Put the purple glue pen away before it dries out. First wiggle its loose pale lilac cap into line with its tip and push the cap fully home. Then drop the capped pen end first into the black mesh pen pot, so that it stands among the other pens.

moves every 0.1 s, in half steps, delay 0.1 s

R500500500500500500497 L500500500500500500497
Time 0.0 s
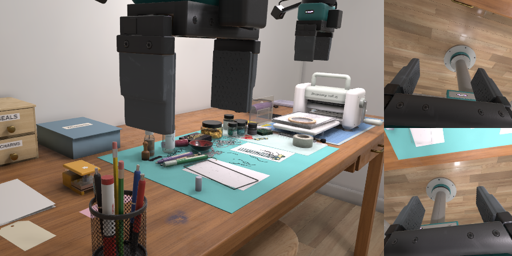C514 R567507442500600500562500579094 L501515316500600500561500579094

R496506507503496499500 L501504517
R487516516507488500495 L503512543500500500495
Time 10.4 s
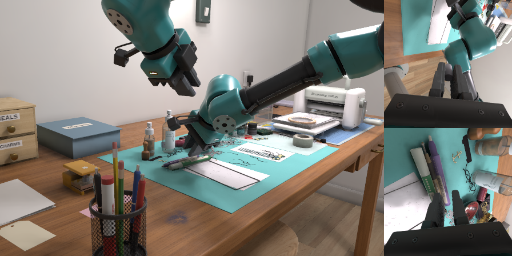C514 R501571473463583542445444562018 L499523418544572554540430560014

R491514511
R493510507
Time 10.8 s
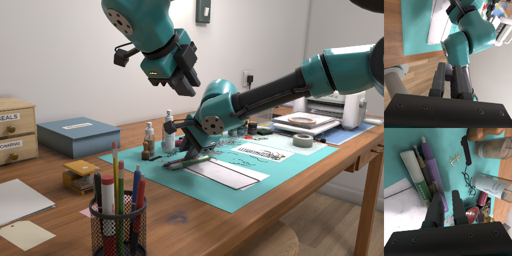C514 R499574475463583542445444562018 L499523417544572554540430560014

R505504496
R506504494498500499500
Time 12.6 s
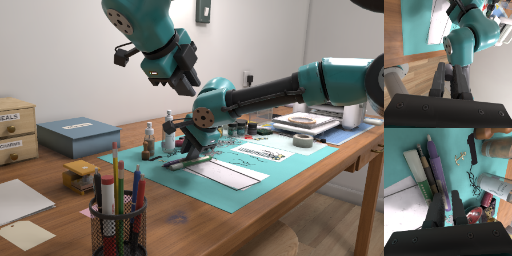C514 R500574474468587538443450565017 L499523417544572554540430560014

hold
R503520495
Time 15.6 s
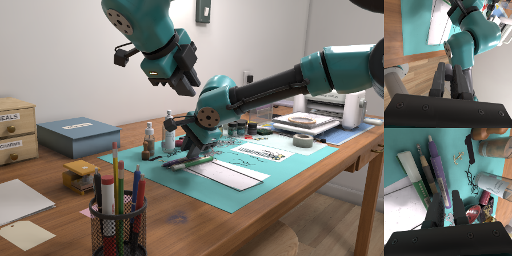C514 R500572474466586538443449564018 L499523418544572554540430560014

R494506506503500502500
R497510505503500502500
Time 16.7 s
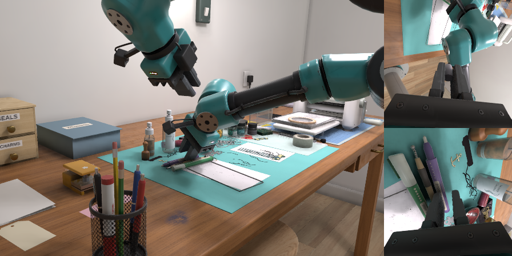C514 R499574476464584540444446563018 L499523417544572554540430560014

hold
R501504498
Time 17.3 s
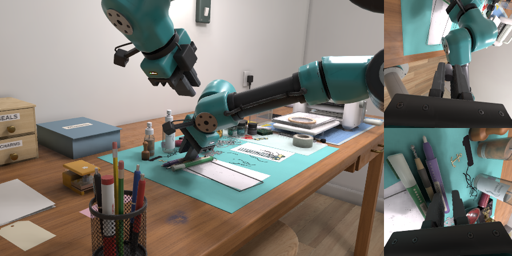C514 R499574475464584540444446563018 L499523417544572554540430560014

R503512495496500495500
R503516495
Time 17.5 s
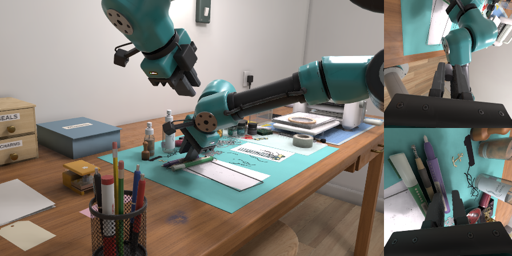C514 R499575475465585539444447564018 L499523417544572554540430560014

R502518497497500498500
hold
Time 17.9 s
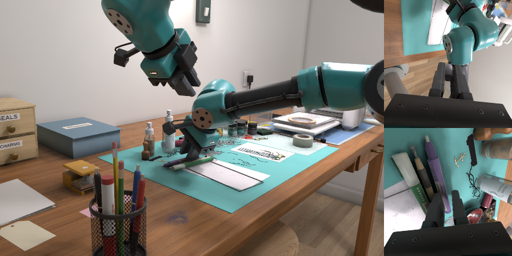C514 R499575475466586538443449565017 L499523417544572554540430560014

hold
R500516500
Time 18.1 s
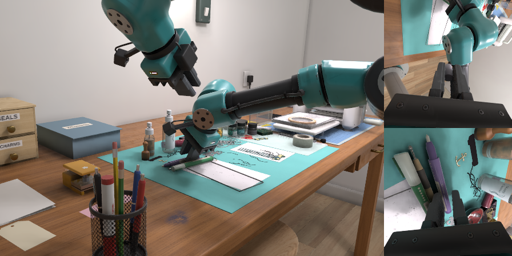C514 R500575475466586538443450565018 L499523417544572554540430560014

hold
hold
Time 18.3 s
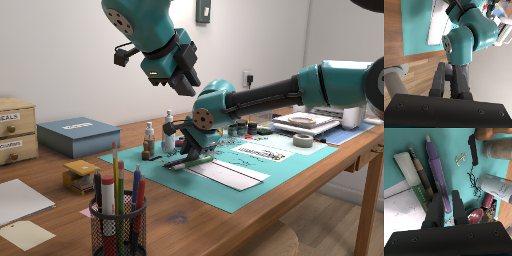C514 R500575475466586537443450565018 L499523417544572554540430560014

hold
hold
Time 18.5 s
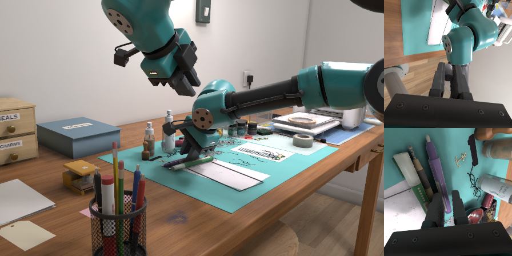C514 R500575475466586537443450565018 L499523417544572554540430560014

hold
hold
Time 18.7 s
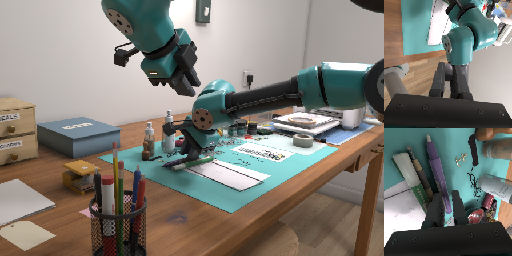C514 R500575475467586537443450565018 L499523417544572554540430560014

hold
hold
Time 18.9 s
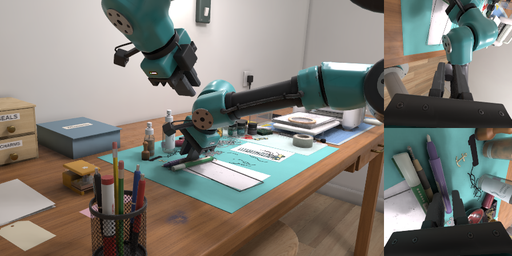C514 R500575475466586537443450565018 L499523417544572554540430560014

R501512498
R504510498
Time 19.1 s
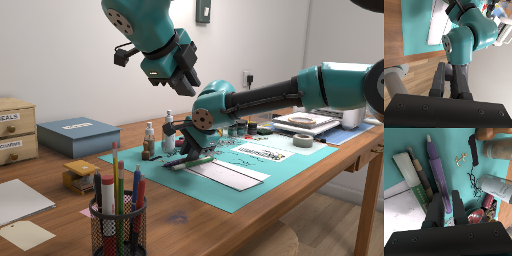C514 R500575475466586537443450565018 L499523417544572554540430560014

R504510498498500499500
R501504498
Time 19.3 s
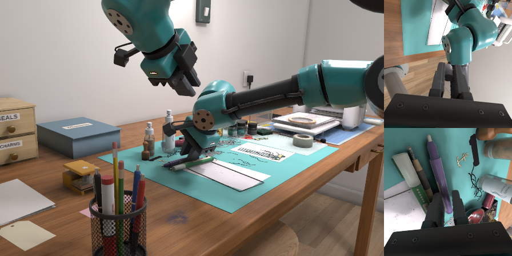C514 R500576474467587537443450565018 L499523417544572554540430560014

R499504497498500499500
hold
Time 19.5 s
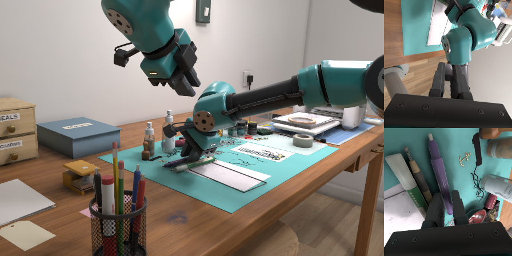C514 R500577474467587537442451565017 L499523417544572554540430560014

R500504500
hold
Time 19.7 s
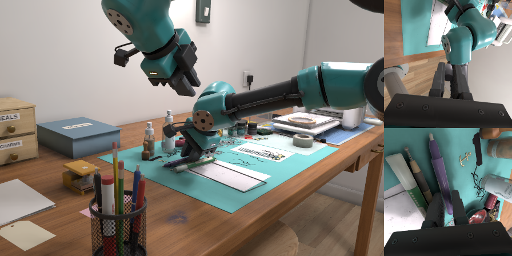C514 R500577474467587537442451565017 L499523418544572554540430560014

hold
R500504500500500500493
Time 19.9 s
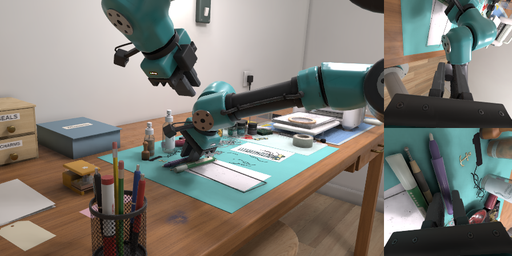C514 R500577474467587536442451565018 L499523417544572554540430560014

hold
hold
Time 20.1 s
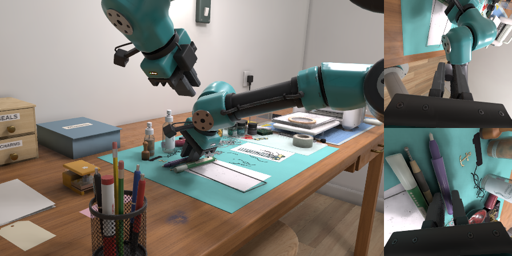C514 R500577474468587536442451565014 L499523417544572554540430560014

hold
R500502500
R501490498
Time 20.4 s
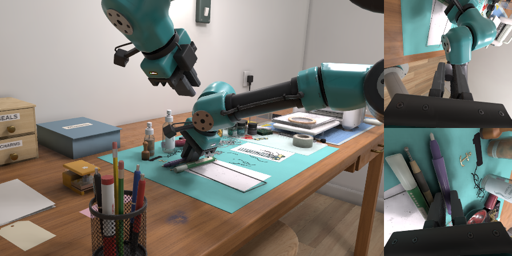C514 R500577474467587537442451565013 L499523417544572554540430560014

R503476495498500499500
R509464489495500497500
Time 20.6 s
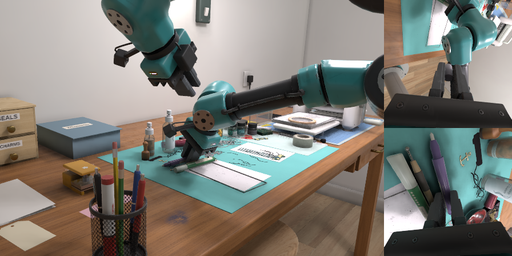C514 R500575474468587536442451565013 L499523418544572554540430560014

R520464480491500492500
R538470467485500486500
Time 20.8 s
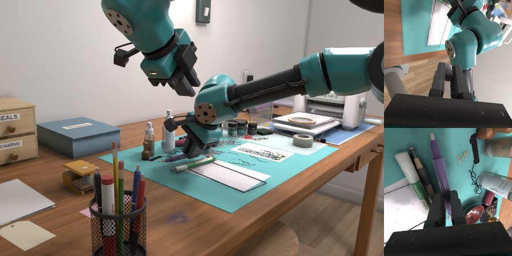C514 R502572472469589534441454567013 L499523417545572554540430560014

R552484453479500481500
R559492445475500479500
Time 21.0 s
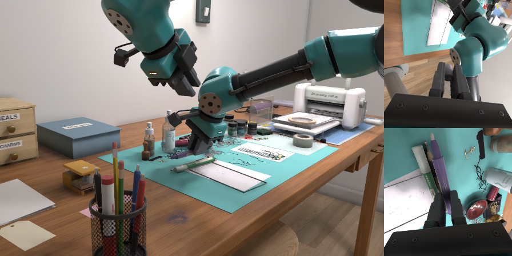C514 R506569468475592529439461569013 L499523417545572554540430560014

R560498444475500479500
R554508449479500481500
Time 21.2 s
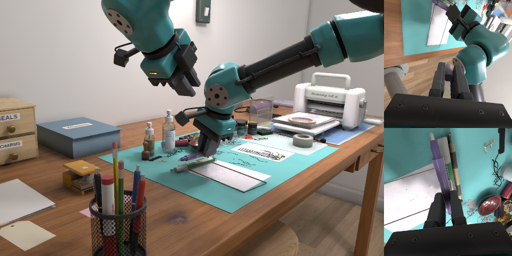C514 R513568462482596521436472572013 L499523417545572554540430560014

R546518456485500486500
R535522465491500492500
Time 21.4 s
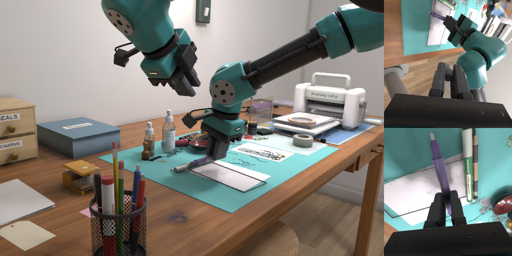C514 R518570457488598514435481574013 L499523418545572554540430560014

R525520473493500496500
R513512487
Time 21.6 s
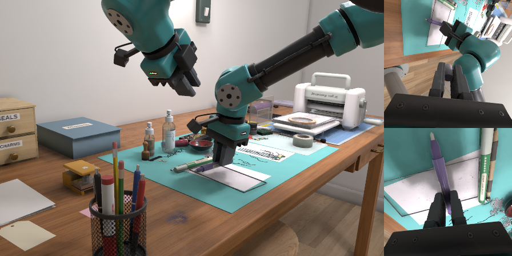C514 R522572453490599511435485574013 L499523417544572554540430560014

hold
R501502498
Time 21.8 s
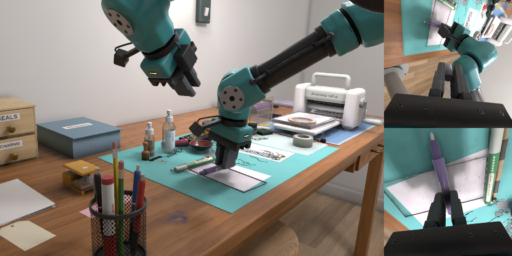C514 R523573452490599510434486574013 L499523417544572554540430560014

hold
hold
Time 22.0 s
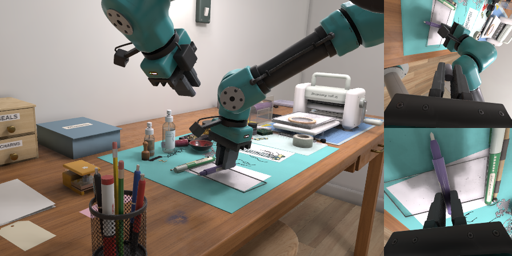C514 R523573452490599510434486574013 L499523417544572554540430560014

R500506500
R500512500
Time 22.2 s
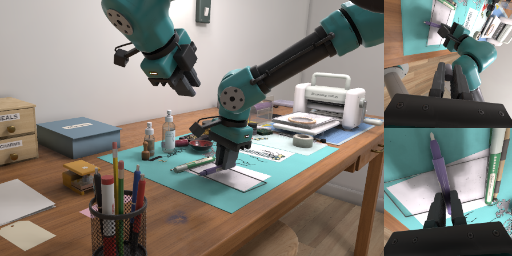C514 R523573452490599510434486574013 L499523417544572554540430560014

R500512500
R499508502501500498507
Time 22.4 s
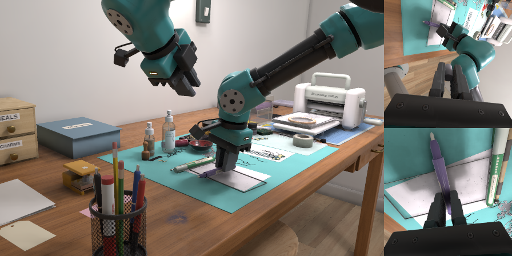C514 R523575452490599510434486574013 L499523417544572554540430560014

hold
hold
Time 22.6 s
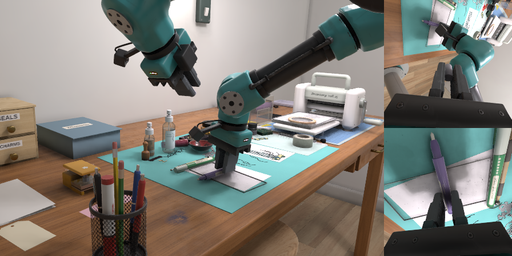C514 R523576452491599510434486574020 L499523417544572554540430560014

hold
hold
R500504500498500499500
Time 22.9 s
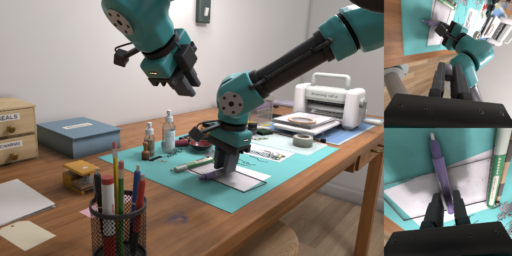C514 R523576452491599511434486574020 L499523417544572554540430560014

R500508500495500497500
R500510500493500496500
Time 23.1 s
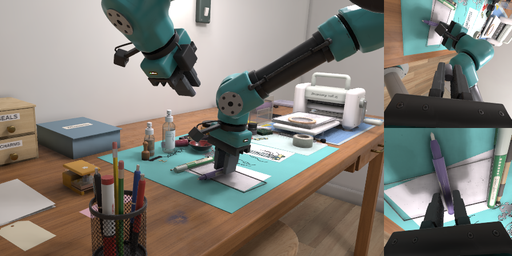C514 R523576452492599509434487574020 L499523417544572554540430560014

R500508500495502497500
hold
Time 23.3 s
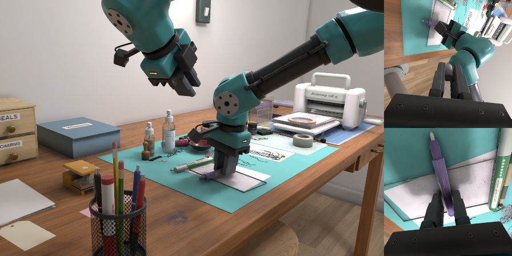C514 R523577452493600507434490575020 L499523417544572554540430560014

R500500500498500499500
R500500500500500500488
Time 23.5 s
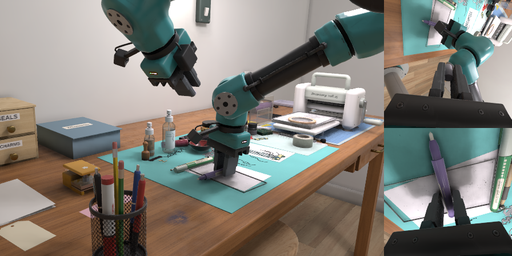C514 R523577452494600507434491575020 L499523417544572554540430560014

R500500500500500500500
hold
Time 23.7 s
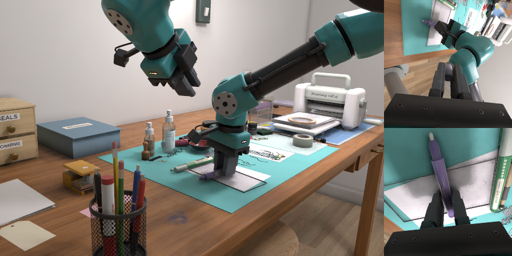C514 R523578452494600507434491575015 L499523417544572554540430560014

hold
R500498500
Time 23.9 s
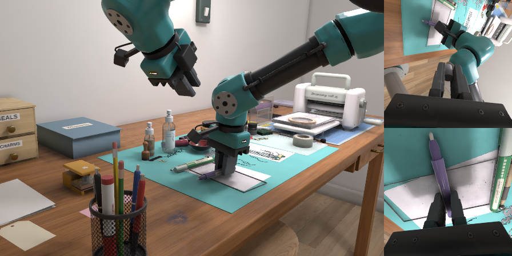C514 R523577452494600506434491575013 L499523417544572554540430560014

R502482497498500503500
R504464493493500507500
